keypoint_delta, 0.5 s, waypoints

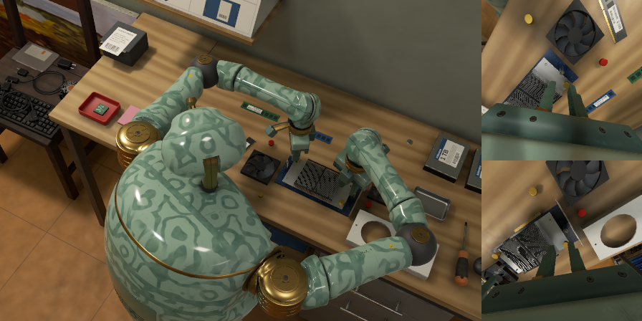R 335 1329 802, 0 100 1, 67 1 -74, 24. L 190 1328 917, 0 100 0, -5 0 100, 24. Base. Camera 1419, 2 83 56, 100 -2 0

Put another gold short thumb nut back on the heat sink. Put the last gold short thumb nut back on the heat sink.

R548497582488501452513500545 L425496426459500472538501528 B500500500
